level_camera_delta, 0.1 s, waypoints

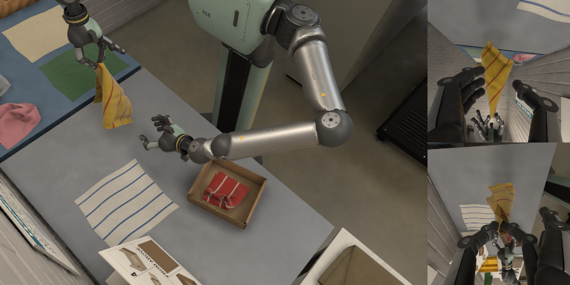R -291 815 740, 13 99 -11, 67 0 75, 0, tips 0 -8 146, 23 78 145, 0 8 147, -23 87 141. L -124 979 606, -69 48 55, -62 0 -78, 49, tips 0 34 145, 23 -33 147, 0 -33 147, -23 -33 147. Base. Camera 1202, 7 86 50, 100 -8 0

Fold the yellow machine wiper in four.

R500502498505500505500t500519490i500501500m500472485r500502499 L499500500500500500499t500500500i500500500m500500500r500500500 B500500500
